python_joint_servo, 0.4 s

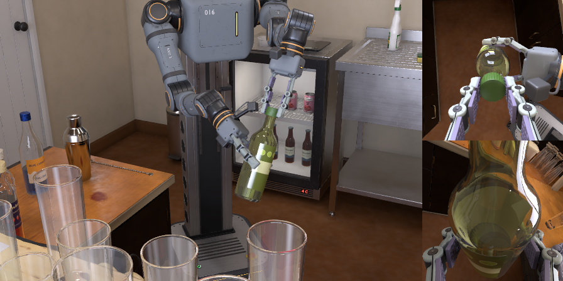R joints 33 -6 76 18 -53 -58, 756 -94 989, 79 35 -50, 58 -68 45, 69. L joints 79 -17 32 15 -91 151, 715 -43 1120, 24 -39 -89, -75 -65 8, 32. Torso joints 742. Camera 1932 -561 1588, -89 25 -39, 28 96 -2
right.servo_j([0.569, -0.109, 1.324, 0.323, -0.920, -1.011])
right.gripper.move(0.069)
left.servo_j([1.375, -0.295, 0.558, 0.256, -1.580, 2.630])
left.gripper.move(0.032)
torso.move(0.742)

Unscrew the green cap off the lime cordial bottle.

right.servo_j([0.567, -0.110, 1.332, 0.319, -0.922, -1.011])
right.gripper.move(0.059)
left.servo_j([1.373, -0.296, 0.563, 0.255, -1.583, 2.630])
left.gripper.move(0.000)
